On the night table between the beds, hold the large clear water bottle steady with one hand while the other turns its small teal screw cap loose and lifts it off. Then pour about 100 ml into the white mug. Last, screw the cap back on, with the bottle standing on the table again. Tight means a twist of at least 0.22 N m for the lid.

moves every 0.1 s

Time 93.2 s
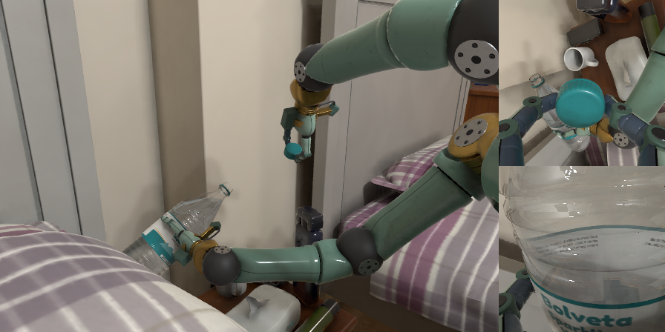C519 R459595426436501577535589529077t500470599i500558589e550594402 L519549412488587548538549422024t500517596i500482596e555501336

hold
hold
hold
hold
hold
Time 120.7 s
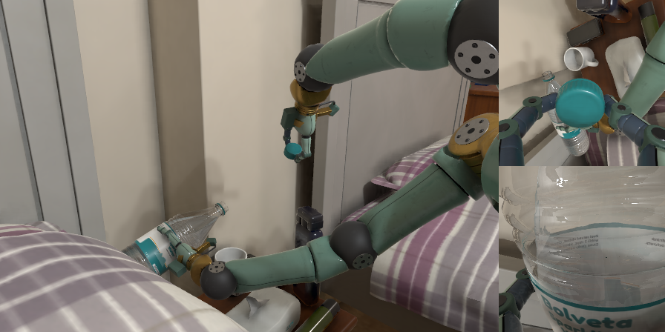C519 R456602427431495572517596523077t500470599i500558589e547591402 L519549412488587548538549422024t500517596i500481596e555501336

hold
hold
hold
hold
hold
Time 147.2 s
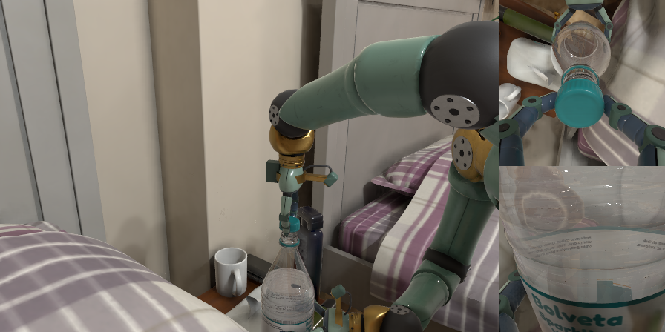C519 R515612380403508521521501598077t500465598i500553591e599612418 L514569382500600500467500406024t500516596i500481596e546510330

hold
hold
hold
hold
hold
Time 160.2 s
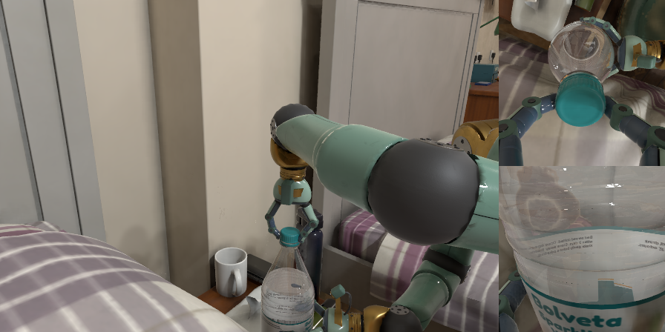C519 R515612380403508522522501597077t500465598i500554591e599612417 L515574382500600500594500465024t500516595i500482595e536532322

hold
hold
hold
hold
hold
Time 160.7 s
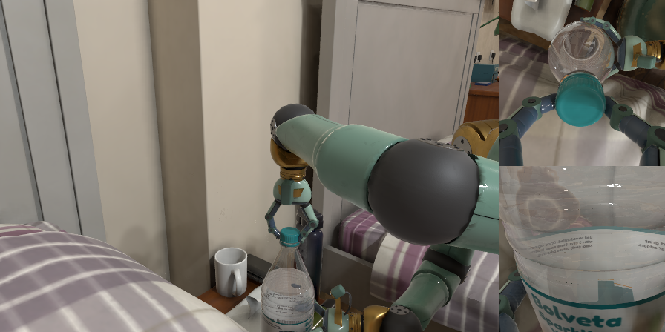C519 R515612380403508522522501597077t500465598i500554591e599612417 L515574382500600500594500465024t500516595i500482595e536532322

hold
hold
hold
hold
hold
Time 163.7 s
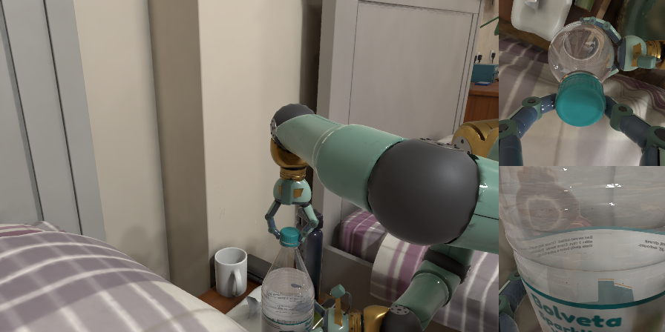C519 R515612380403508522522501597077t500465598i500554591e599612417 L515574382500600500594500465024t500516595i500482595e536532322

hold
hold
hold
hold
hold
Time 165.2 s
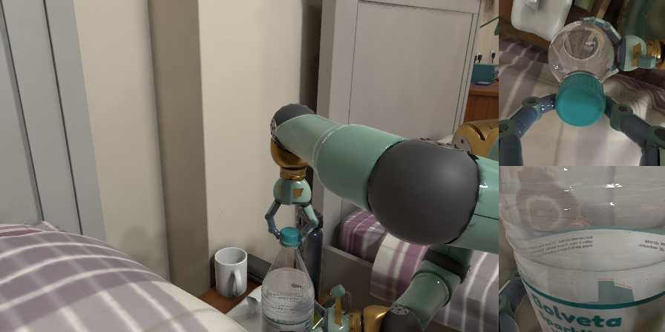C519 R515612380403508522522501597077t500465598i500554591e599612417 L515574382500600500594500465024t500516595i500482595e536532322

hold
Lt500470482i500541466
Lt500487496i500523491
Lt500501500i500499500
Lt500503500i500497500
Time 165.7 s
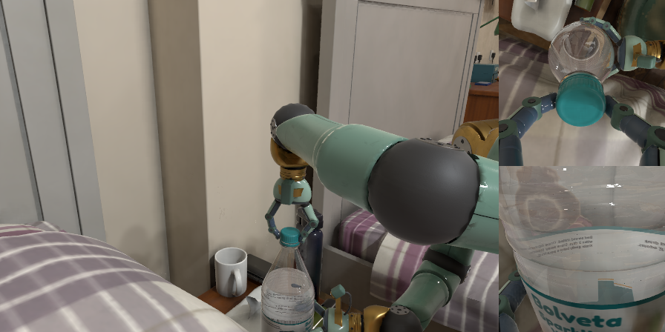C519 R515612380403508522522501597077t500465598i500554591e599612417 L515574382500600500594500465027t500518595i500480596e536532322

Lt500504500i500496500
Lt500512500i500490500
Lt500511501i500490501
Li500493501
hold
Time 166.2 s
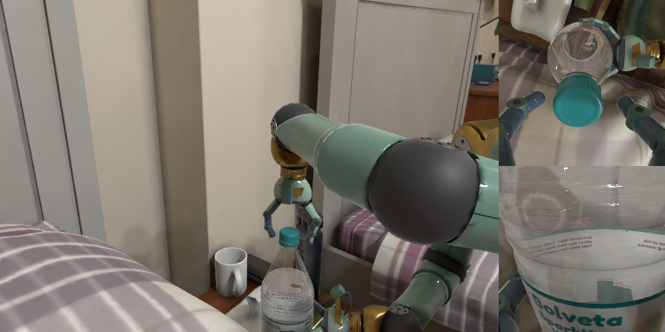C519 R515612380403508522522501598077t500465598i500554591e599612418 L515574382500600500593500464050t500530596i500469597e536532322

hold
L501500499t500501500
L501495499
L502490499t500501500i500499500
L505485495t500501500
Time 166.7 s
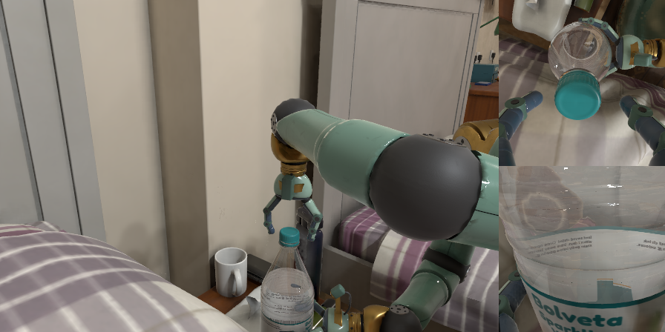C519 R515612380403508521522501598077t500465598i500554591e599612418 L515572382500600500593500464052t500531596i500468597e536531322

L509482490t500502500
L515482485i500499500
L518484482t500502500i500498500
R501498499 L520485480
R501493499 L522486478i500498500
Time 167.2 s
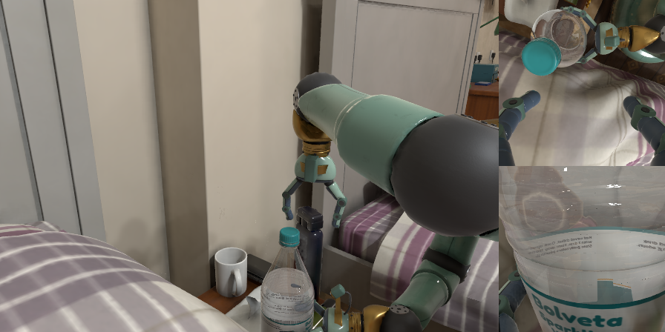C519 R515612380403508521521501598077t500465598i500553591e599612418 L523562374500600500593500464056t500534596i500467597e537525312

R500487500e494499502 L524485476t500501500
R501480500 L526483475t500502500i500498500
R501478500 L527482474
R501478499 L527482473e512486474
R501476499 L523485476t500501500e512487478
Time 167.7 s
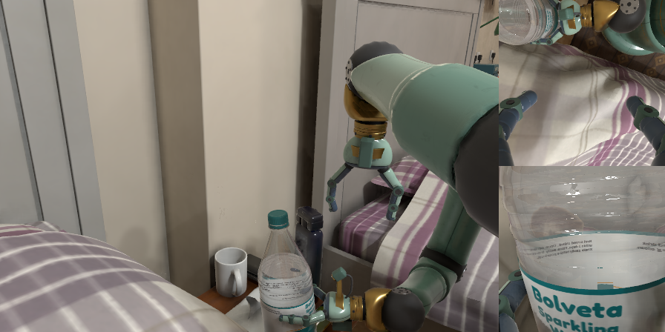C519 R515603380403508521521501598077t500465598i500553591e597611418 L537552360499600500593501464060t500536596i500465597e542519298

R501475499 L518489482
R500474500 L511495490
R500472500
R497470501501501500500
R492471503501503500500
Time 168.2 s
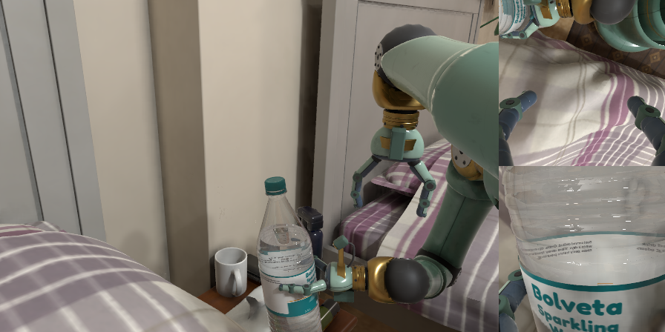C519 R515589380403508522522500598077t500465598i500553591e593612415 L541549356500600500593500464061t500536596i500465597e545517293

R484475507500505500500
R476480510500507501500 L501501499
R470487512501508501500
R467493514501509500500
R467496516500509500500e469492494
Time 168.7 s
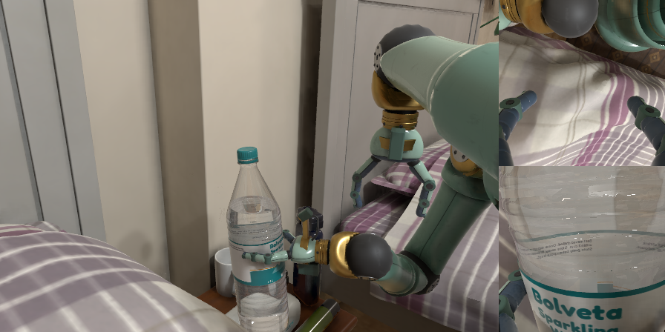C519 R500580387407508535535500594077t500465598i500553591e579610409 L541549356500600500593500464061t500536596i500465597e545517293

R467497517500509500500e470491496
R468497521501510500500e473490496
R470498524500510500500e476489497
R474498526500510500500e478488500
R476498528501510500500
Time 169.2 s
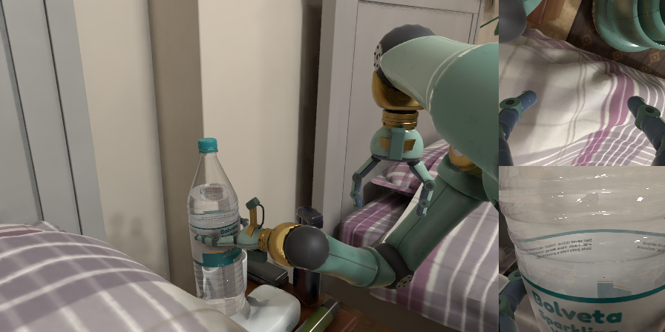C519 R482580399415508552552501585077t500465598i500553591e566605408 L541549356500600500593500464061t500536596i500465597e545517293

R478499531501509500500
R481500532500509500500
R482501531500509500500
R482502530501508500500
R484508528501507500500
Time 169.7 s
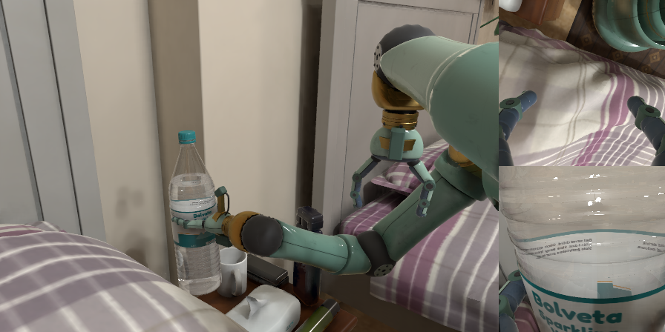C519 R471581418425508566566501575077t500465598i500553591e559600411 L541549356500600500593500464061t500536596i500465597e545517293

R487514525501507500500
R492521516
R497526507500502500500
R500530501e500500500
R501528499e499500500
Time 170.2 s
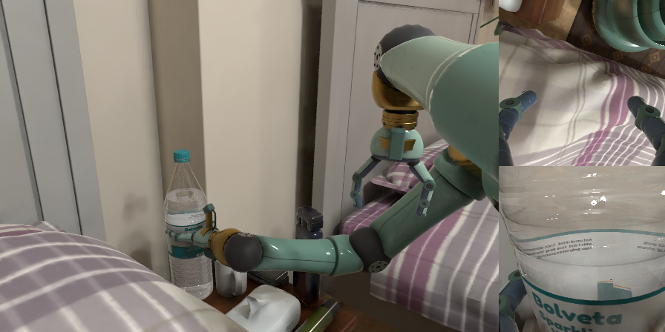C519 R466595426430508571571501570077t500465598i500553591e557599411 L541549356500600500593500464061t500536596i500465597e545517293

R501525499
R501524499
R501518499
R501510499
R501503499
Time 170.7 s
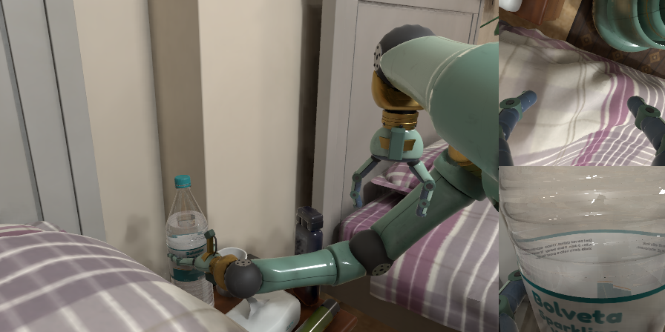C519 R466607426430508571571501570077t500465598i500553591e558600410 L541549356500600500593500464061t500536596i500465597e545517293

hold
hold
R501500499
R502502499
R502503500
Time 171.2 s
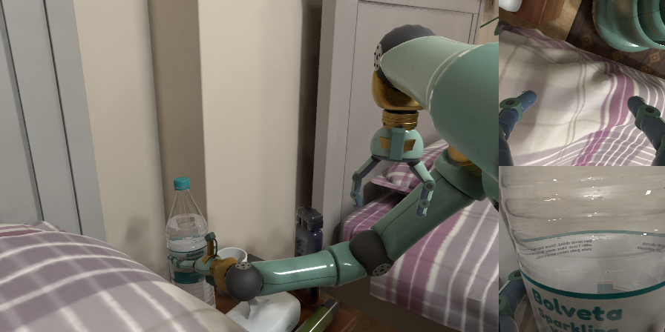C519 R466608426430508571571501570077t500465598i500553591e558600410 L541549356500600500593500464061t500536596i500465597e545517293

R502504500
R501503499
R501502499i500432482
R501501499
R501501499
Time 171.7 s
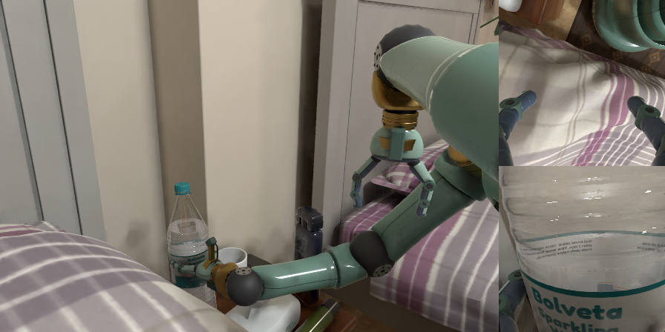C519 R467611426430508571571501570077t500465598i500553591e558600409 L541549356500600500593500464061t500536596i500465597e545517293

R502500498501500499500
R503501497
R503501497
R504502496
R504502496
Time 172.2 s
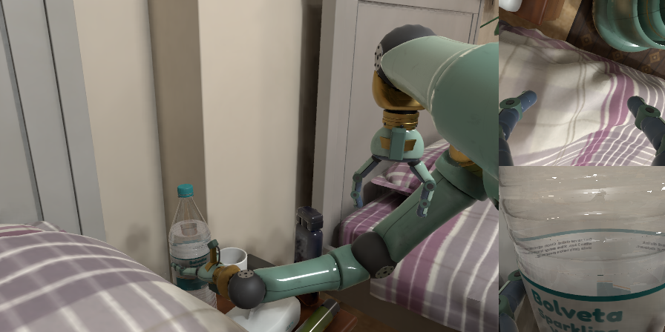C519 R468611424430508571571501570077t500465598i500553591e559601409 L541549356500600500593500464061t500536596i500465597e545517293

R503501497
R502501498
R502501499
hold
hold
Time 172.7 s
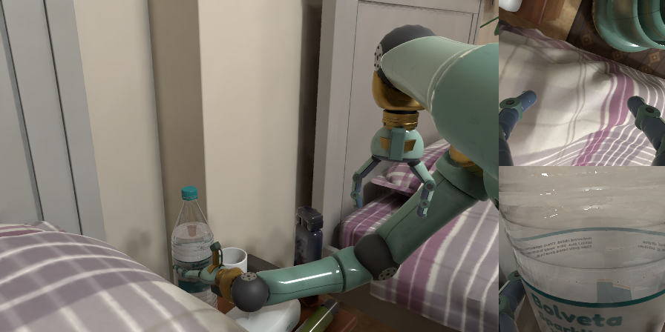C519 R469612423430508571571501570077t500465598i500553591e560602409 L541549356500600500593500464061t500536596i500465597e545517293

hold
hold
hold
hold
hold
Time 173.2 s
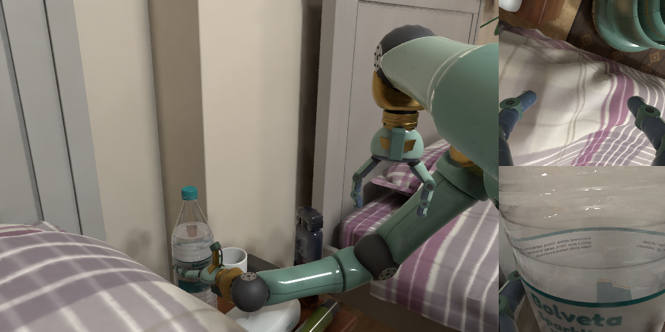C519 R469612423430508571571501570077t500465598i500553591e560601409 L541549356500600500593500464061t500536596i500465597e545517293

hold
hold
hold
hold
hold
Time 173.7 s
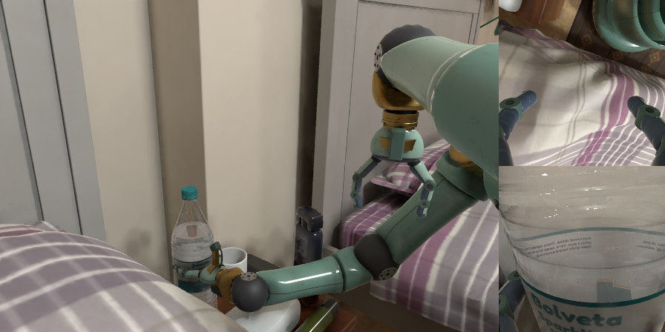C519 R469612423430508571571501570077t500465598i500553591e560601409 L541549356500600500593500464061t500536596i500465597e545517293

hold
hold
hold
hold
hold
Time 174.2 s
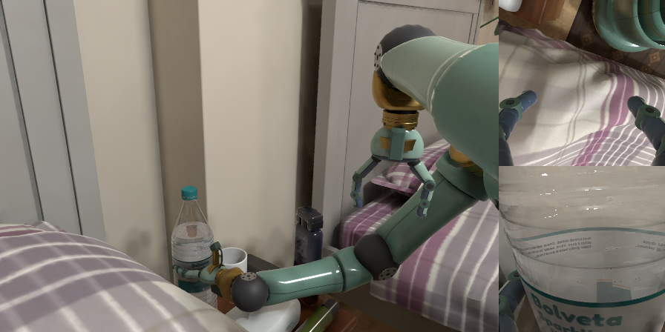C519 R469612423430508571571501570077t500465598i500553591e560601409 L541549356500600500593500464061t500536596i500465597e545517293

hold
hold
hold
hold
hold
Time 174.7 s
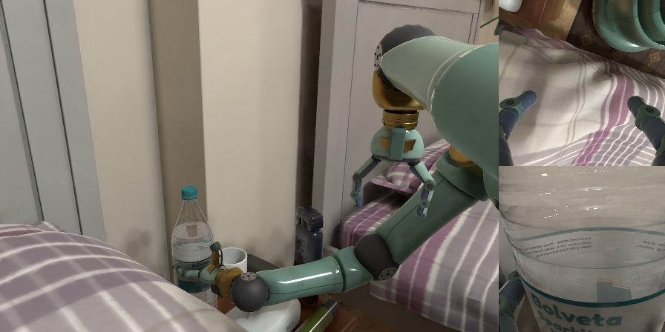C519 R469612423430508571571501570077t500465598i500553591e560602409 L541549356500600500593500464061t500536596i500465597e545517293

hold
hold
hold
hold
hold
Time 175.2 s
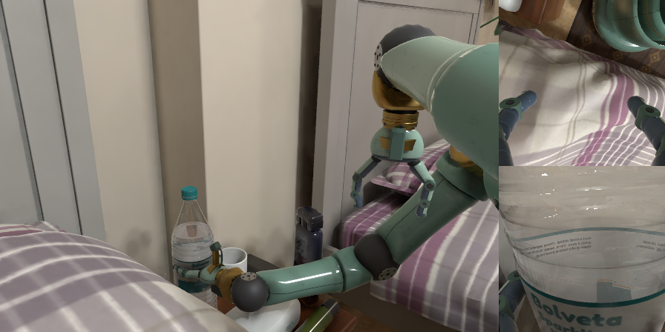C519 R469612423430508571571501570077t500465598i500553591e560602409 L541549356500600500593500464061t500536596i500465597e545517293

hold
hold
hold
hold
hold
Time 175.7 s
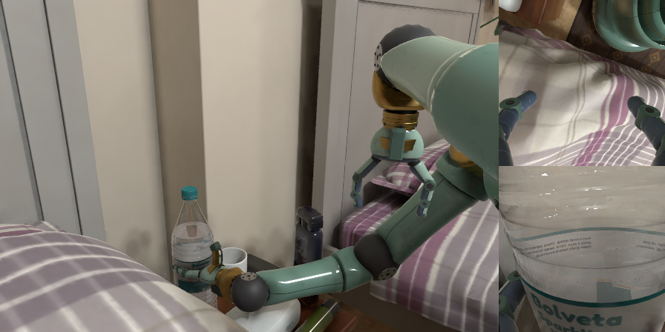C519 R469612423430508571571501570077t500465598i500553591e560602409 L541549356500600500593500464061t500536596i500465597e545517293

hold
hold
Ri500433483
hold
hold
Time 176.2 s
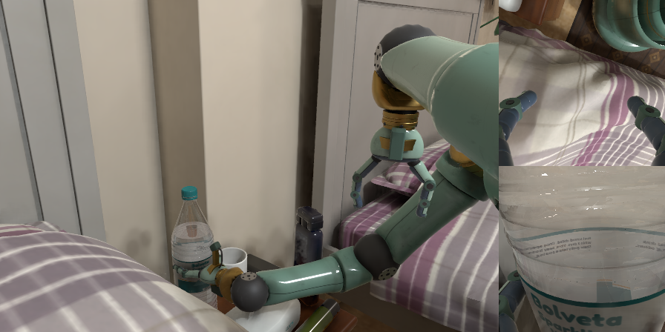C519 R469612423430508571571501570077t500465598i500553591e560602409 L541549356500600500593500464061t500536596i500465597e545517293

hold
hold
hold
hold
hold
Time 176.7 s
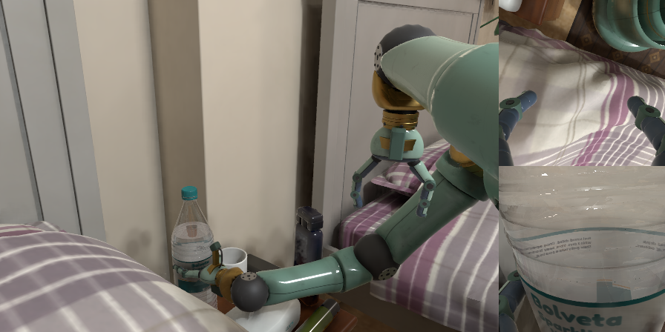C519 R469612423430508571571501570077t500465598i500553591e560602409 L541549356500600500593500464061t500536596i500465597e545517293

R501501499
R502501498
R502501498
R502503498t500537489i500445495
Rt500513499i500479505
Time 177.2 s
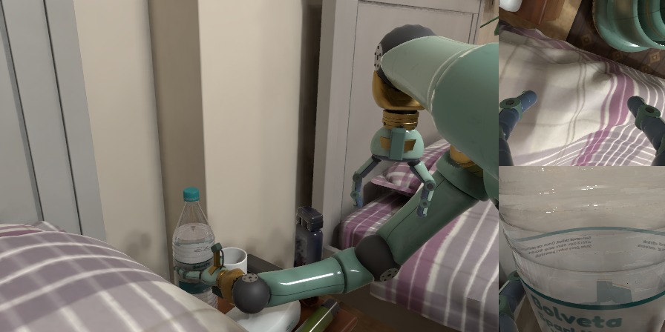C519 R470612422430508571571501570078t500465598i500553591e560602408 L541549356500600500593500464061t500536596i500465597e545517293

Rt500499500i500501500
Rt500497501i500503500
Rt500496501i500505499
Rt500481495i500509496
Rt500472486i500516490
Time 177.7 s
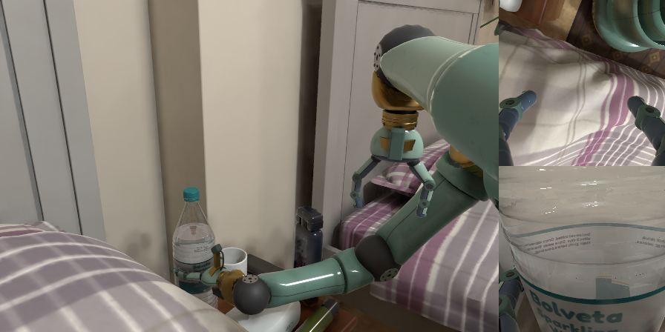C519 R470613422430509571571500570083t500455598i500560589e560602408 L541549356500600500593500464061t500536596i500465597e545517293

Ri500510493
Ri500504497
Rt500496496
R501499499i500501499
R505496497
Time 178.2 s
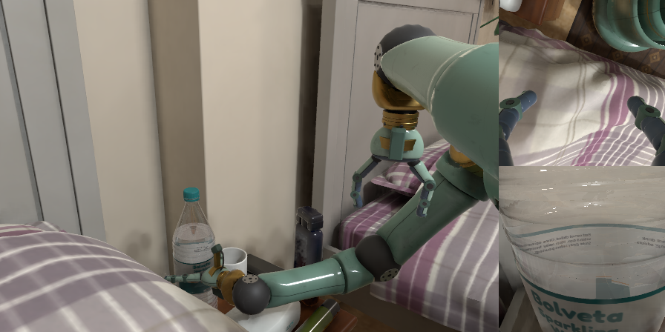C519 R470612422430508571571500570083t500433584i500567585e561602408 L541549356500600500593500464061t500536596i500465597e545517293

R509493495
R514489491
R517486488e511506503
R518483487
R518481486
